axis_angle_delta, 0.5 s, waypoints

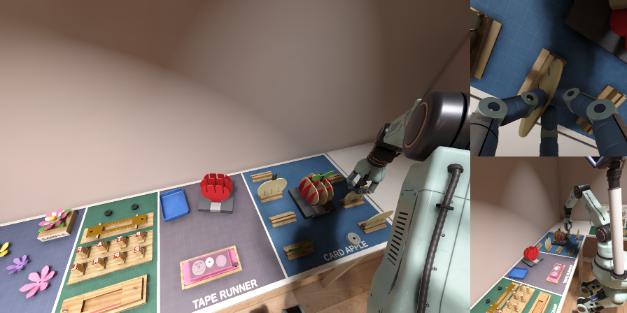R 360 -397 98, 1 0 -100, 100 1 1, 7, tips 0 -11 147, 9 6 147, -10 7 147. Base. Camera 55 187 689, 71 -20 -68, -28 -96 0

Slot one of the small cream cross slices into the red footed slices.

position: 0.0 0.0 1.4; rotation: 0.34 -0.46 -0.82 0.2; gripper: 0.0; thumb: 0.0 1.6 -0.9; index: -1.6 -1.0 -1.1; middle: 1.5 -1.0 -1.0
